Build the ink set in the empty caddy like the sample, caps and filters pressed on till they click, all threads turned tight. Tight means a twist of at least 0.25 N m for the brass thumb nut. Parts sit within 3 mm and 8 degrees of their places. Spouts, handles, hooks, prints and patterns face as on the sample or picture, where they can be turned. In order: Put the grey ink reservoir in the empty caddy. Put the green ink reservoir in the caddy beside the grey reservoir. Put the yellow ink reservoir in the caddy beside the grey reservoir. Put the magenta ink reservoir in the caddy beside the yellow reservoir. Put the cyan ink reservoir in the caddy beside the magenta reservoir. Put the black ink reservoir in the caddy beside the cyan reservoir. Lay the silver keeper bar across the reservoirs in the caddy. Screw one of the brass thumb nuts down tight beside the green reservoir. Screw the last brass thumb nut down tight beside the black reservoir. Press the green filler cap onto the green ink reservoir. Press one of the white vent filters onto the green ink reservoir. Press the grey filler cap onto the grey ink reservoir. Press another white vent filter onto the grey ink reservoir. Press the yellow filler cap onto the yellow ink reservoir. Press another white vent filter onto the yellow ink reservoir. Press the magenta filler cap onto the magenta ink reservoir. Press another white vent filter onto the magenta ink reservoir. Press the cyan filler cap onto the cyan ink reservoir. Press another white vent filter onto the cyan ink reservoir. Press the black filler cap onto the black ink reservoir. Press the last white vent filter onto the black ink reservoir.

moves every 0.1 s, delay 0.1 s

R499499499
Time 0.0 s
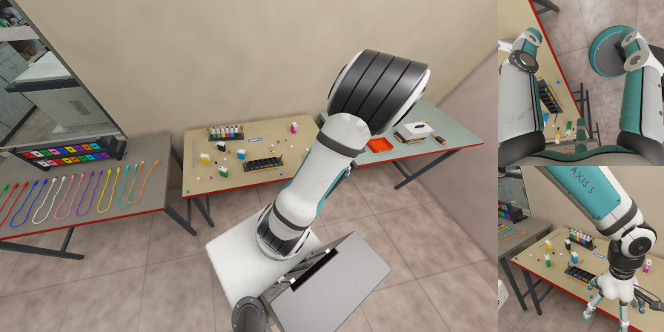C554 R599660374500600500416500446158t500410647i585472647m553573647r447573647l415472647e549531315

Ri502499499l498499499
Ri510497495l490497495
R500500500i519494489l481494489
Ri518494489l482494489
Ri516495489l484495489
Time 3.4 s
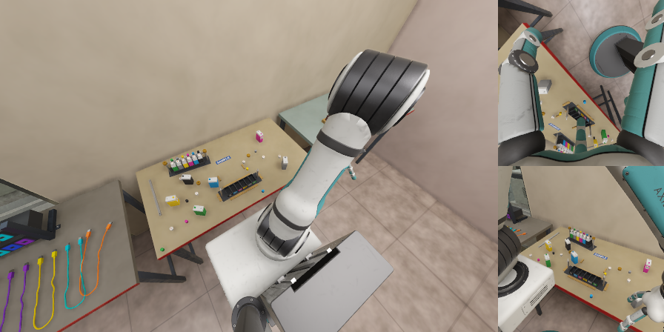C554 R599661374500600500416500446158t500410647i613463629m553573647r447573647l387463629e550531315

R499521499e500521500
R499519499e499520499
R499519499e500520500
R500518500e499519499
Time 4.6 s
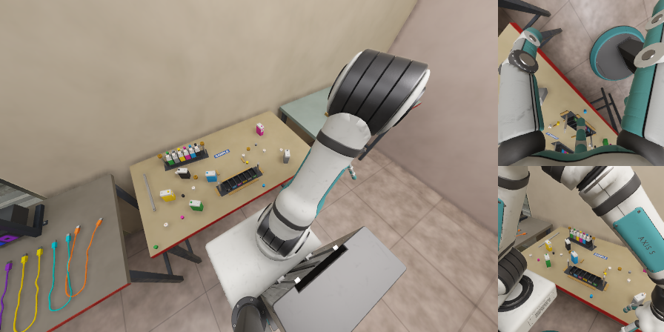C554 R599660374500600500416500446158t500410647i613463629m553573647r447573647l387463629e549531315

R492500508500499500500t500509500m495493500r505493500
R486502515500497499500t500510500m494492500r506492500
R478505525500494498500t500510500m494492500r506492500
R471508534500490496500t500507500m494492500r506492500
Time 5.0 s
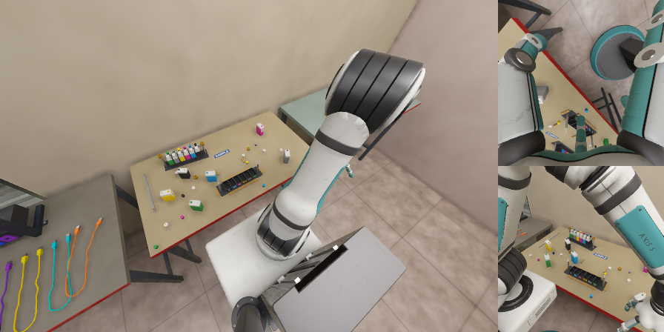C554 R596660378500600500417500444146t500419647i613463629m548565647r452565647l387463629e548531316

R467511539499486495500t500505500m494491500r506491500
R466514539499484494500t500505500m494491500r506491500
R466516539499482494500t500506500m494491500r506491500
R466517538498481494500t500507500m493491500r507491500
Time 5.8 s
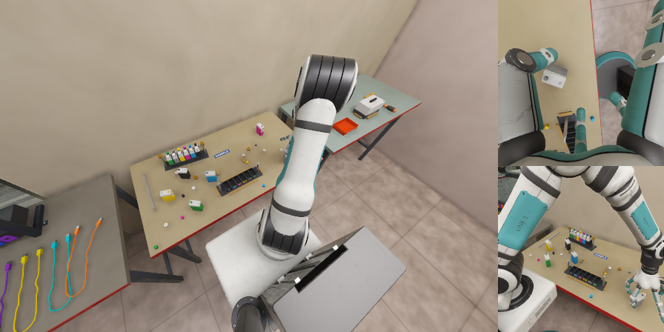C554 R568674410518598499453507412102t500437647i613463629m534546647r466546647l387463629e540541339

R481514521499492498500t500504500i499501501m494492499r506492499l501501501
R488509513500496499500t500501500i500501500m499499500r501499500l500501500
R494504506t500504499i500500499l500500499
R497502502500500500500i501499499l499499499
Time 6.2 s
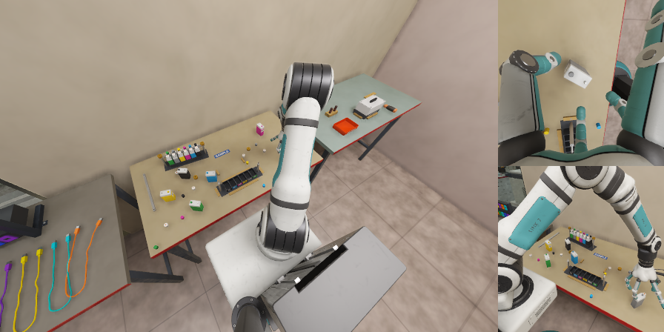C554 R560680420522597499465507406091t500442647i612464630m530542646r470542646l388464630e536548348

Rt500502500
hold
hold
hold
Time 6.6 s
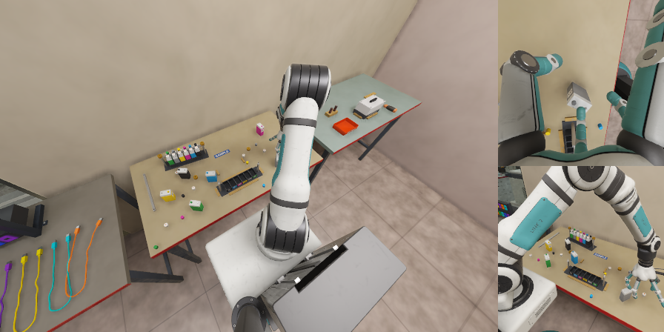C554 R559681421522597499465507406093t500445647i613463629m532544647r468544647l387463629e535549349

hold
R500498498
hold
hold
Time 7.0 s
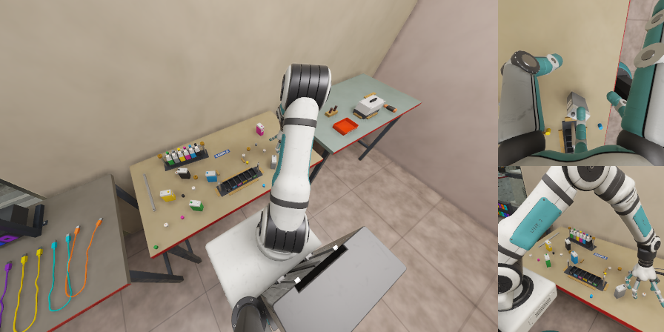C554 R559681420522597499465507406093t500445647i613463629m532544647r468544647l387463629e535549349

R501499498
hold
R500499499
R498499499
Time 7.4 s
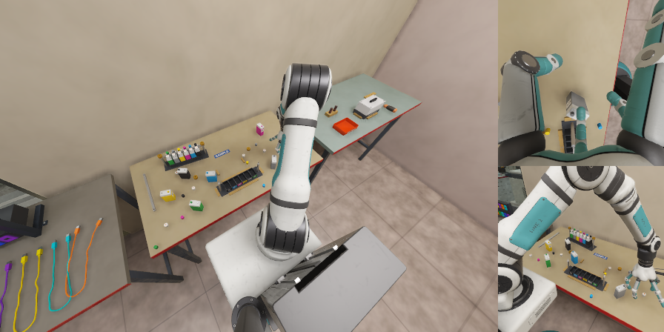C554 R559681420522597499465507406093t500445647i613463629m532544647r468544647l387463629e535549348

R496499497
R492498494500500501500
R486497491500500503500
R477496487501500506500
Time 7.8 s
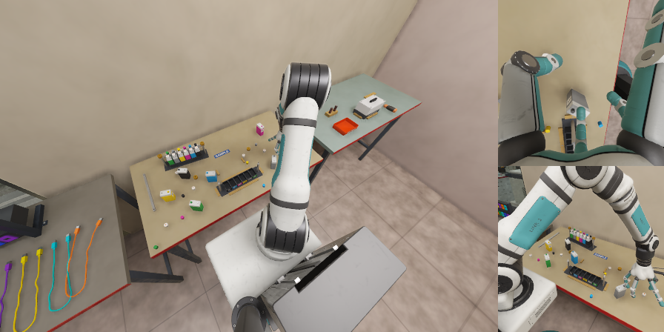C554 R557680419521598499465506406093t500445647i613463629m532544647r468544647l387463629e535548348

R470495483501501510500
R468495481501501512500
R470497482501501512500
R477500487501501509500
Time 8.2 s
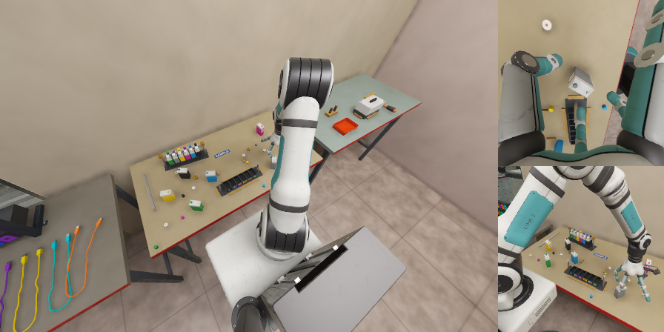C554 R544679412507600500464502407093t500445647i613463629m532544647r468544647l387463629e533543343

R485503491500500505500
R491503494
R496501497500500501500
R499500499500500501500
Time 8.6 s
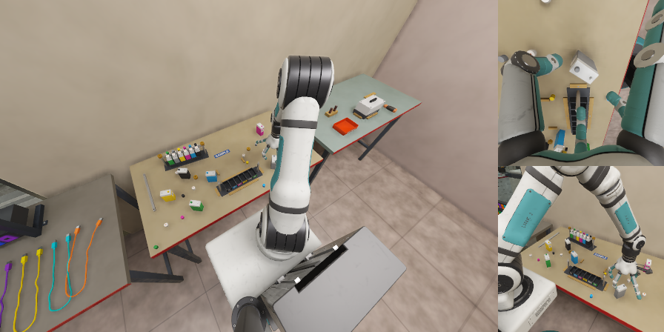C554 R537680409501600500463500407093t500445647i613463629m532544647r468544647l387463629e531542341

hold
hold
hold
R501503499t500504500m498497500r502497500
R501508499t500507500m496494500r504494500
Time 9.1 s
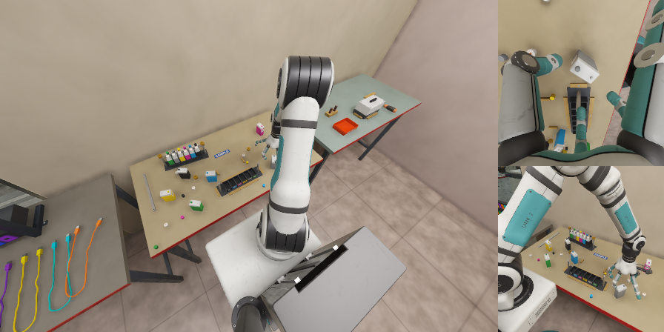C554 R537680409500600500463500407093t500445647i613463629m532544647r468544647l387463629e532542341

R501516499t500510500m494492500r506492500
R501521499t500511500m493491500r507491500
R501519499t500511500m493490500r507490500
R500514499t500511500m493490500r507490500
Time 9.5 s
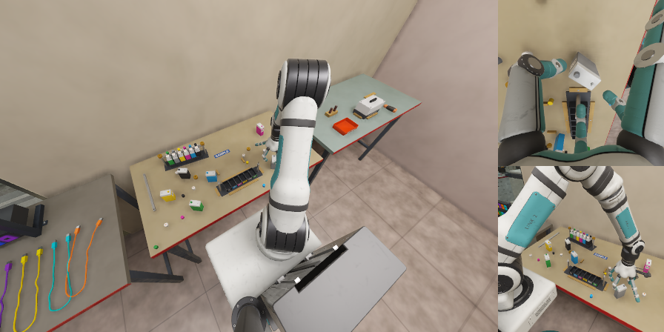C554 R538687409500600500463500407075t500455647i613463629m527537647r473537647l387463629e532545345

R500507499t500511500m493491500r507491500
R500502498t500504499m498497499r502497499l501500501
R500500498t500508497i497501503m496494497r504495497l503501503
Rt500512494i494502505m494491495r505492495l506502505
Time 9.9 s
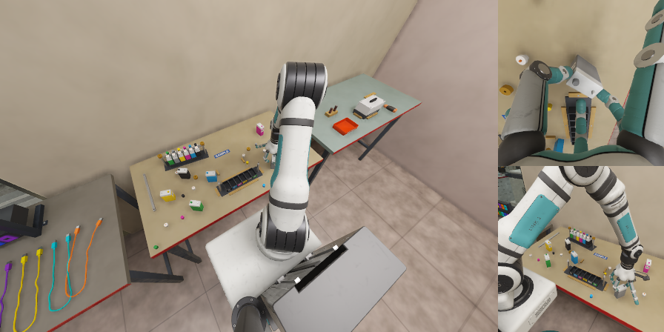C554 R538691409500600500463500407052t500466647i613463629m520528647r481527646l387463629e532547347

Rt500513494i493503506m493490495r506492496l507503506
Rt500512495i494502505m493488495r505494497l506502505
Rt500511496i494502505m495487495r502497499l506502505
Ri494502505m495486495l506502505
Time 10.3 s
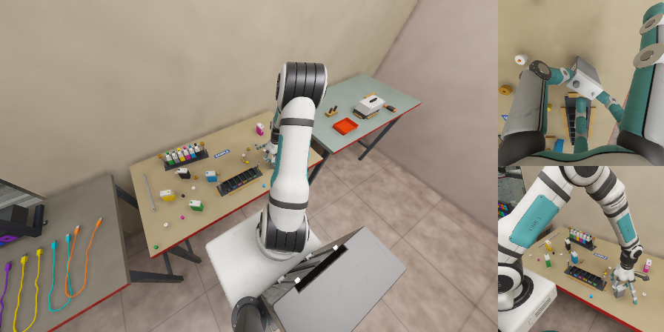C554 R538691409500600500463500407043t500469645i606466635m518529646r486519642l394466635e532547347

Ri494502504m495485495l506502504
Ri496501503r501499500
hold
R500497499i497501502l504501502
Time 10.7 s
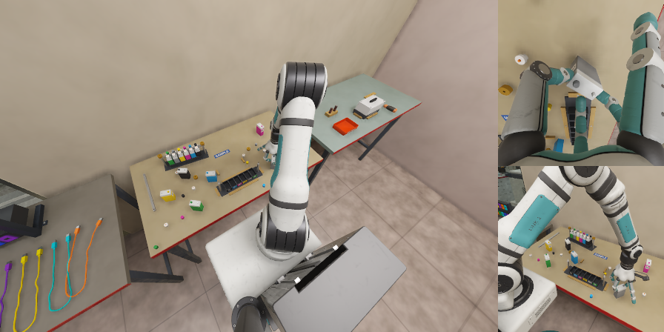C554 R538691409500600500463500407042t500469645i600468640m518529646r487518642l401468640e532547347

R500494499i499500500l505502503
R500485499
R500475499500502500500t500511496i499500500m494484494l505502502
R496460497500508500500i496502502
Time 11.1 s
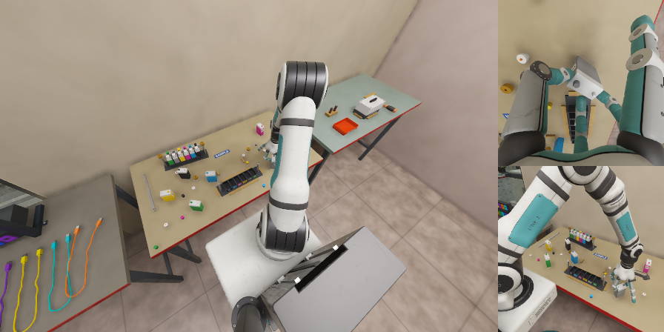C554 R538687409500600500463500407042t500469645i598468641m519529646r488517642l406470643e532544344

R492450494500517500500i495502503l503501501
R486452491500528500500i495502503l502501501
R482461488500536500500i495501502
R480471488500541501500
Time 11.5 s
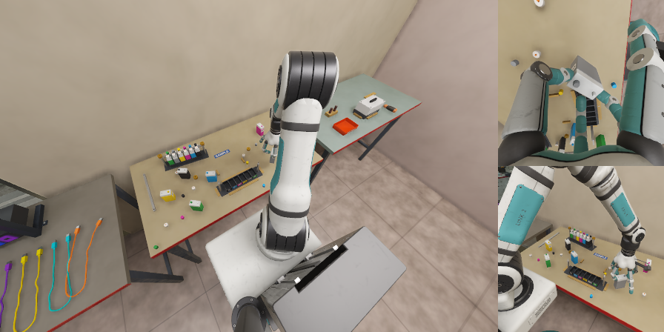C554 R534670407500600500441500419042t500469646i594470643m519529646r488517642l409471644e530537333

R479479487500543501500
R479487487500544501500i499501501
R479492486500544501500
R479496487500544501500
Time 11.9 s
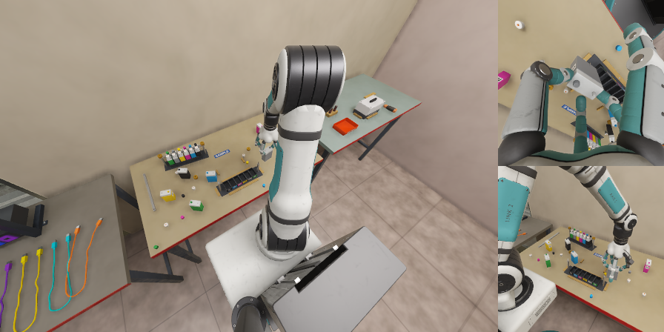C554 R525661401500600501405500469042t500469646i590470645m519529646r488517642l411471645e527531324

R479499487499545501500
R480502487499545501500
R480506486500544501500
R479509487500544501500
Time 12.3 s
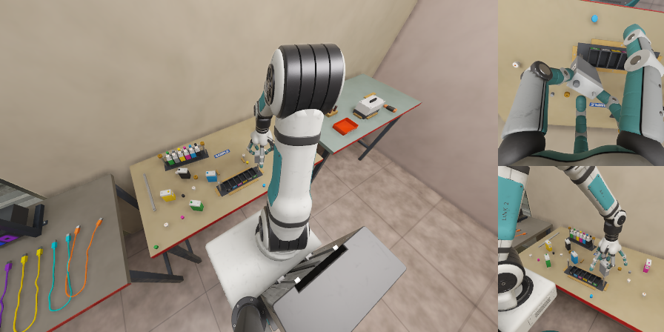C554 R515661395499600501409499542042t500469646i589471645m519529646r488517642l411471645e523530319

R479512487500544501500
R480518487500542501500
R482522488499539502500
R488521491499528502500
